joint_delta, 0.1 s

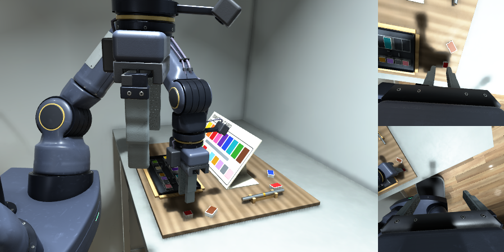R joints -37 -2 -14 97 -19 93 23, 340 -201 288, 0 0 -100, 0 -100 0, 110. L joints -8 37 29 106 -39 60 84, 395 31 66, 0 0 -100, 41 -91 0, 27. Torso joints 430. Base. Camera 385 -518 406, 2 95 -31, 100 -1 4

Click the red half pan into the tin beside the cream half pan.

L495530507482482503499500 B500500500
